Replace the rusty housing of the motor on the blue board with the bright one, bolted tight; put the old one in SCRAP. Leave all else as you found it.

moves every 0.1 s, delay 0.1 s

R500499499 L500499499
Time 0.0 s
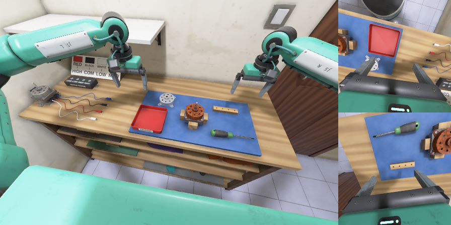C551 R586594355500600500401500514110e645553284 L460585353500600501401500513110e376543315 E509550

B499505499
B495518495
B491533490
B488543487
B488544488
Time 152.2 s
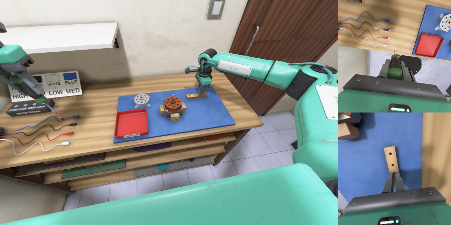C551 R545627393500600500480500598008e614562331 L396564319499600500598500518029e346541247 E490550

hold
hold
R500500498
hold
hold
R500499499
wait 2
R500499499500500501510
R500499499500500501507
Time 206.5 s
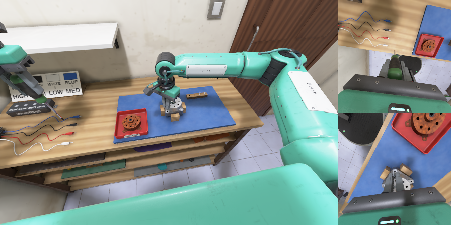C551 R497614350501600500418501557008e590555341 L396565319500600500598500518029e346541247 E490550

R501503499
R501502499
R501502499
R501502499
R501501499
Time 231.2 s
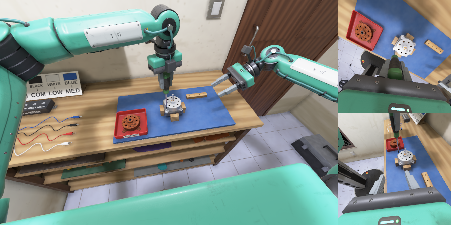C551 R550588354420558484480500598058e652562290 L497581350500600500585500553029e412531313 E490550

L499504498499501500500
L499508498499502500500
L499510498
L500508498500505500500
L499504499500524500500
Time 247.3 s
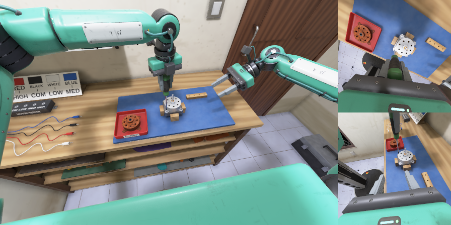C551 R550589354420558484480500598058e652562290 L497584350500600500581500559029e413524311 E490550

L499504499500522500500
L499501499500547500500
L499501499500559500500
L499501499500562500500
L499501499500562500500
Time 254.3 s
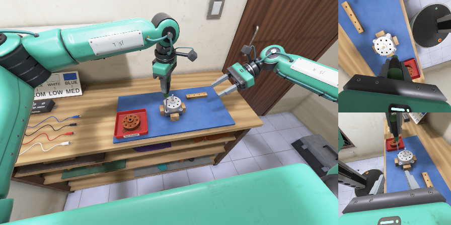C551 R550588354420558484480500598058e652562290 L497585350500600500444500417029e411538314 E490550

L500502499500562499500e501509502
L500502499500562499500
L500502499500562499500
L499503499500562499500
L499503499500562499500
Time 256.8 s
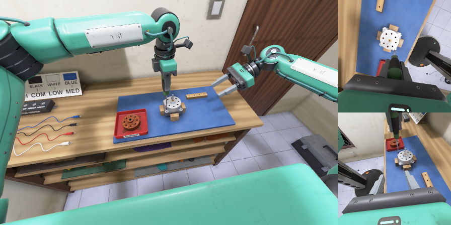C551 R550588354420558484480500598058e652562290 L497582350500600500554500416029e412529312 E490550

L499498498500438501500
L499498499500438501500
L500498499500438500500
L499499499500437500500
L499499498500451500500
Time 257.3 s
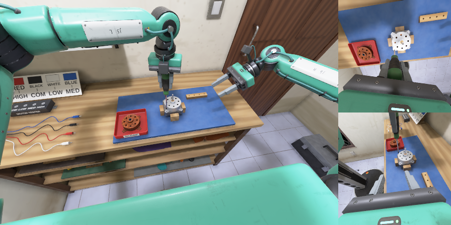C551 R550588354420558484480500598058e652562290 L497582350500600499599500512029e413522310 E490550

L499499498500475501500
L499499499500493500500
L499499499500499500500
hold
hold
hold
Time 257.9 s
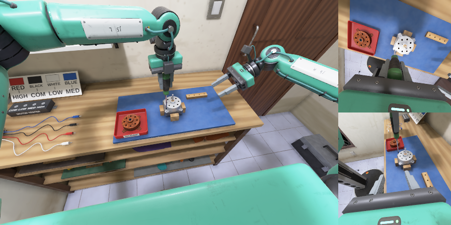C551 R550588354420558484480500598058e652562290 L497582350500600499594501533029e413521310 E490550

hold
L499499498
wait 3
L500502499500481500500e503495499
L500506499500465500500
L499508499501472500500
L499508498501493500500
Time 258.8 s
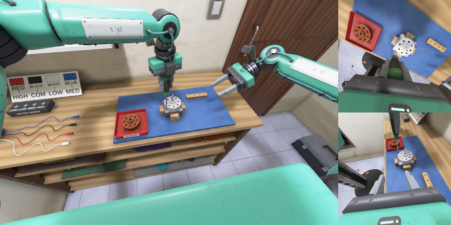C551 R550588354420558484480500598058e652562290 L497584350500600499580501560029e414519309 E490550

L499504499500521500500
L499502499500544500500
L499502499500556500500
L499502499500558500500
L499502499500558500500
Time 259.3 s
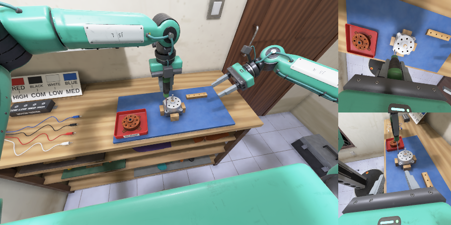C551 R550589354420558484480500598058e652562290 L497586350499600500600501507029e413525311 E490550

L499502499500558499500e498514504
L499502499500559499500
L499502499500559499500
L499502499500559500500
L499502499500559499500
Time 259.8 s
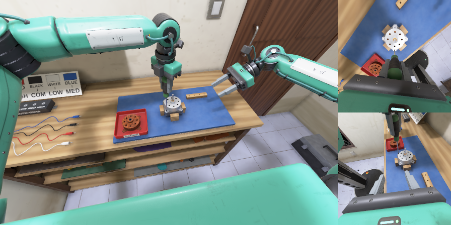C551 R550588354420558484480500598058e652562290 L497585350499600500557501418029e412531313 E490550

L499502499500559499500
L499502499500559499500
L499502499500559499500e501510503
L500502499500559499500
L500502499500560499500
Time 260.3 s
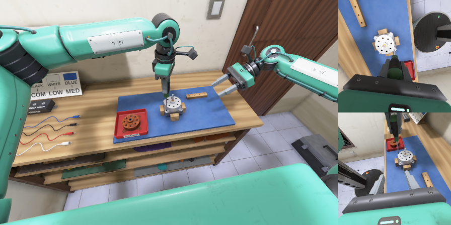C551 R550588354420558484480500598058e652562290 L497585350500600500460500409029e411535314 E490550

L500502499500557499500
L500502499500538499500
hold
hold
hold
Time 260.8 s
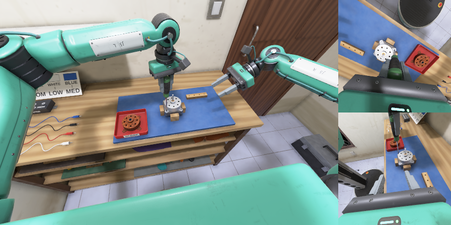C551 R550588354420558484480500598058e652562290 L497585350500600500414500448029e411538314 E490550

L500501499500496499500
L500499499500489499500
L500493499500490499500
L500485498500492499500
L499478498501478499500
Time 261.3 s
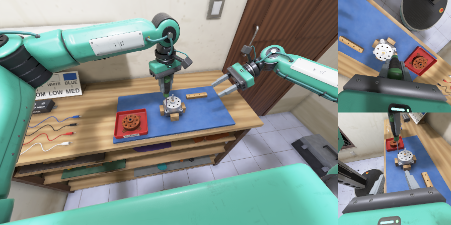C551 R550588354420558484480500598058e652562290 L497584350500600500421500439029e412536314 E490550

L500476499501460500500
L508482502500450500500e514481499
L518492505500448500500e521485501
L527498508500448500500e529489503
L530498511500447500500
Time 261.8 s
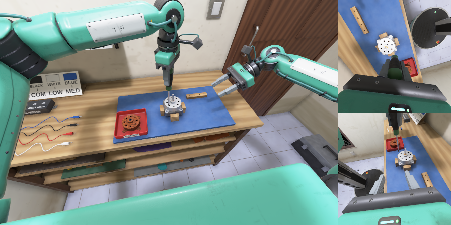C551 R550588354420558484480500598058e652562290 L502577352500600500484500401029e419528314 E490550

L527498516500447500500
L519498522501447500500
L509499528501448500500
L501500531501448500500
L498500530501448500500
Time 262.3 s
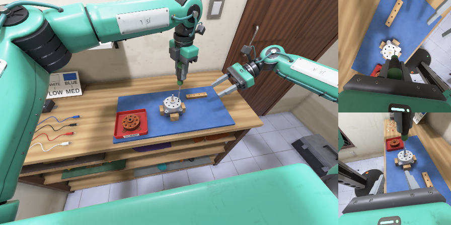C551 R550588354420558484480500598058e652562290 L512576363500600500571500429029e434526315 E490550

L498501524501447500500
L499508513501447500500
L499514503500451500500
L498511499500469500500
L498503498500488500500
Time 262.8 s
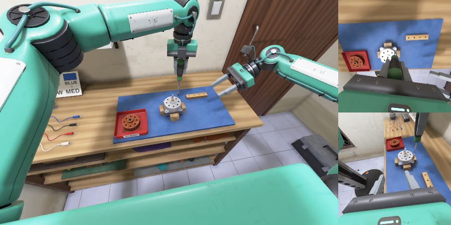C551 R550588354420558484480500598058e652562290 L512581372500600500599501512029e438526315 E490550

L499499498
hold
L500500499
L501504498500497499500
L501507497501495499500
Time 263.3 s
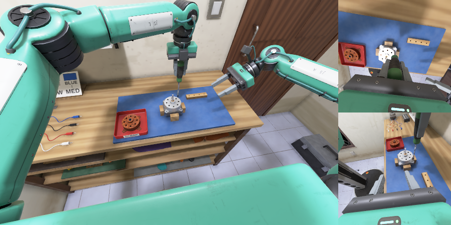C551 R550588354420558484480500598058e652562290 L512582372500600500599500516029e438527315 E490550

L500508497
L499507498500503500500
L499505499500525500500
L500502499500548500500
L500501499500560500500
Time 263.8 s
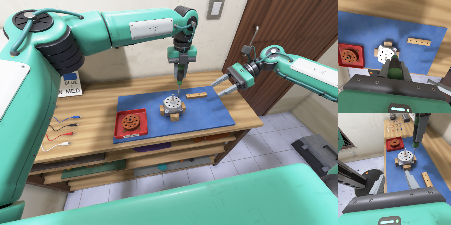C551 R550588354420558484480500598058e652562290 L512585372500600500600500498029e437529316 E490550

L500501499500563499500e500508502
L499501499500563499500
L499502499500563499500
L500502499500563499500
L500502499500563499500
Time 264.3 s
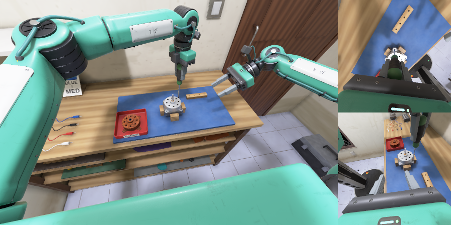C551 R550588354420558484480500598058e652562290 L512585372500600500542500409029e437533317 E490550

L500502499500563499500
L500502499500563499500
L500502499500563499500
L500502499500563499500
L500502499500564499500
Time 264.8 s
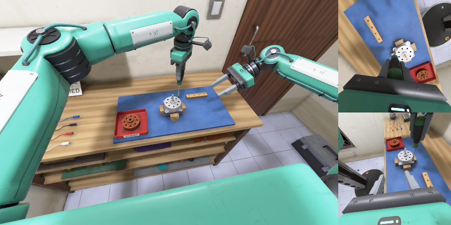C551 R550588354420558484480500598058e652562290 L513585372499600500437500422029e437536318 E490550

L500502499500564499500
L500502499500563499500
L500502498500563499500
L500502498500563499500
L500501499499559499500
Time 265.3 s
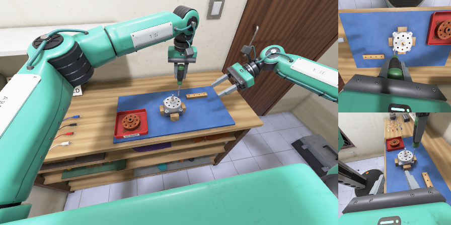C551 R550588354420558484480500598058e652562290 L513585372499600501403499523029e436539319 E490550

L500495499499539499500
L500488498500512498500
L499487498500478498500
L498493498500452499500
L499498499500440500500
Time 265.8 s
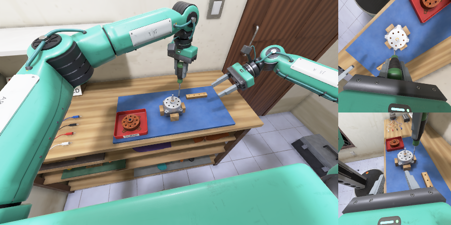C551 R550588354420558484480500598058e652562290 L512582372501600500410501544029e436538318 E490550

L499499499500438500500e504492499
L499499499499438500500
L499498499500438500500
L499498499500438500500
L499499498500438500500
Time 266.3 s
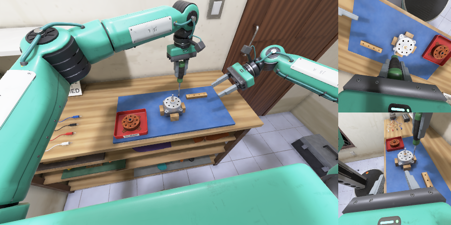C551 R550588354420558484480500598058e652562290 L513581372500600500421501439029e436534317 E490550

L499499498500438499500
L499499499500437500500
L498498499500437500500
L499498499500438500500
L499498499500438500500
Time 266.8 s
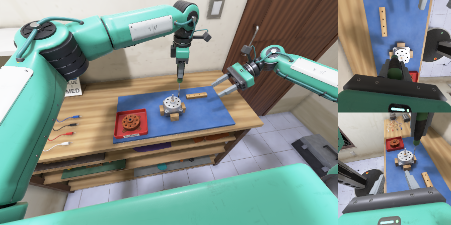C551 R550588354420558484480500598058e652562290 L513582372500600500520500402029e437531317 E490550

L499499499500437500500e505490497
L499499498500437500500
L499498498500438500500
L499498498500438500500
L499498499500437500500
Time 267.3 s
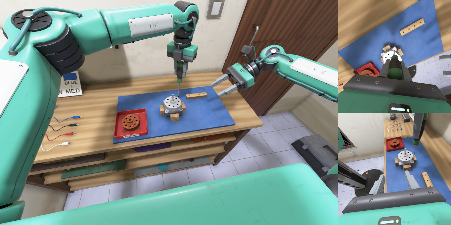C551 R550588354420558484480500598058e652562290 L512582372500600500597500476029e438526315 E490550

L499499499500437500500
L499499499500442500500
L499499498500463500500
L499499498500485500500
hold
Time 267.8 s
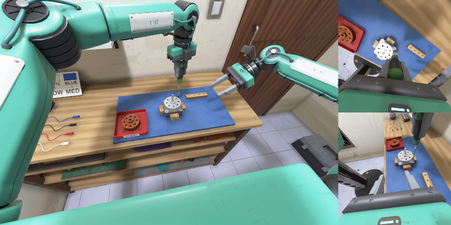C551 R550588354420558484480500598058e652562290 L512582372500600500580500560029e439523314 E490550

hold
L499502499500482500500
L499506499500466500500
L499508499501472500500
L499507499501493500500
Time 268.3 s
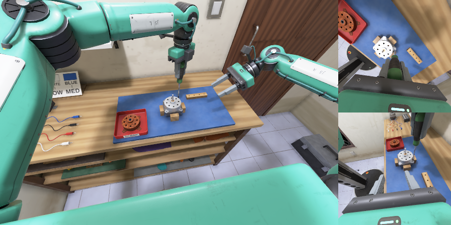C551 R550588354420558484480500598058e652562290 L512584372500600500558500582029e439523314 E490550

L499503498500523500500
L499502499500548500500
L499501499500560500500
L499501499500562500500
L499501499500562500500
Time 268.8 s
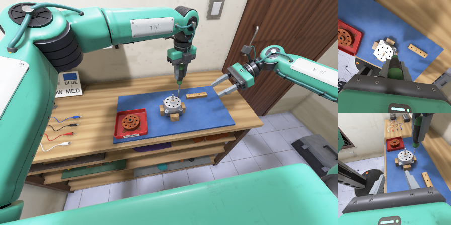C551 R550589354420558484480500598058e652562290 L512585372499600500595501532029e438527316 E490550

L499501499500563500500
L499501499500563499500
L498501499500563499500
L499501499500563499500e500508502
L499501499500563500500
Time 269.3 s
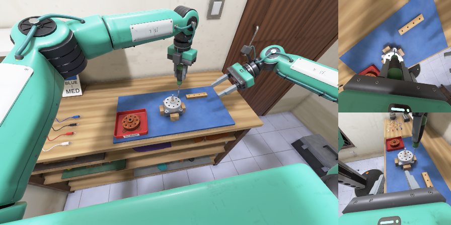C551 R550588354420558484480500598058e652562290 L512585372500600500570500429029e437531317 E490550

L499501499501562500500
L499501499500562499500
L499501499500563499500
L499502499500563499500
L499502499500563499500
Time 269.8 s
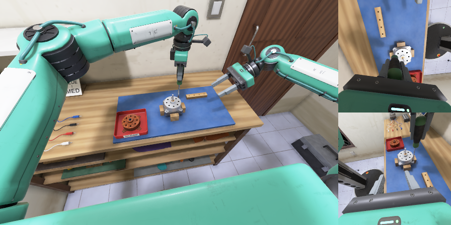C551 R550588354420558484480500598058e652562290 L512585372500600500467500406029e436535318 E490550

L500502499500563500500
L500502499500563500500
L500502499500562499500
L499502499500562499500
L499502499500563499500
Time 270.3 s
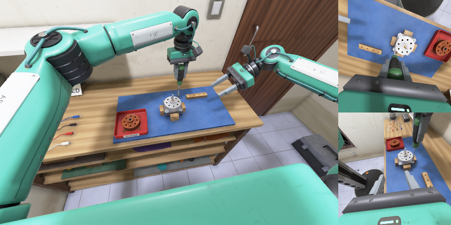C551 R550588354420558484480500598058e652562290 L512585372499600500401500488029e436538318 E490550

L499502499500563499500
L500501499500559499500
L500494499500538499500
L500488499500511499500
L499488498500478499500
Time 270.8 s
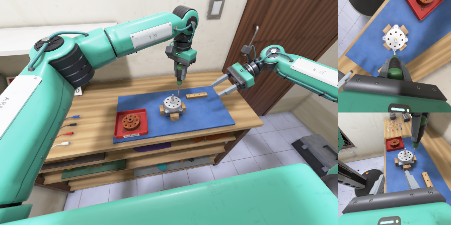C551 R550588354420558484480500598058e652562290 L513584372500600500428500569029e436539318 E490550

L498493498500453500500
L499498499500440500500e504493499
L500499499500438500500
L499499499500438500500
L499498498500438499500
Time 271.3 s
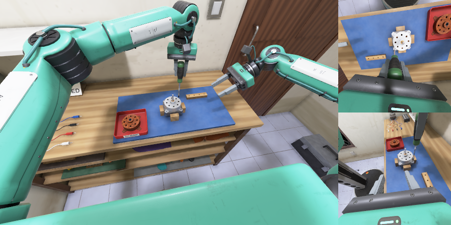C551 R550588354420558484480500598058e652562290 L512582372500600500401500488029e436536318 E490550

L498498499500437499500
L498499499500437500500
L499499499500437500500
L500499498500438500500
L499498498500438500500e504492498
